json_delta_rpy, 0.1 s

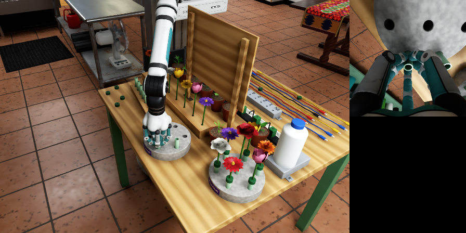R 602 -431 875, 0 0 -100, 99 17 0, 13, tips 0 -13 147, 14 -5 146, 9 12 147, -8 12 147, -13 -4 146. Base. Camera 1276 -750 1578, -68 40 -61, 50 87 1

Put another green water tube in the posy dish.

{"arm": {"grip": 0.00}}
